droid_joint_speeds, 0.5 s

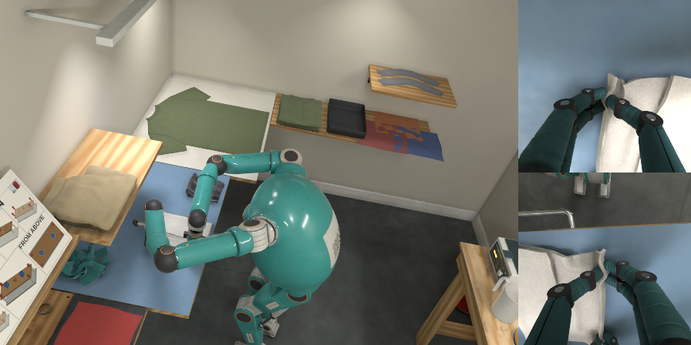R joints 117 2 -82 82 85 -86 4, 336 199 819, 8 -5 -100, -20 98 -6, 0, tips 0 -10 146, 12 6 147, -12 7 147. L joints 93 71 -72 107 -95 76 -22, 517 224 819, 9 -5 -99, 19 -98 6, 0, tips 0 10 145, 12 -4 147, -12 -5 147. Torso joints 403. Base. Camera -162 1332 2351, 18 -75 -64, -93 -33 13

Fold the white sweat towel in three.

[0.02, 0.25, 0.09, 0.38, -0.08, 0.04, 0.16, 1.00, 0.000, 0.000, 0.000, 0.000, 0.000, 0.000, 0.000, 0.000, 0.000, 0.17, -0.10, -0.02, 0.17, -0.23, 0.22, 0.32, 1.00, 0.000, 0.000, 0.000, 0.000, 0.000, 0.000, 0.000, 0.000, 0.000, 0.001, 0.000, 0.000, 0.000]
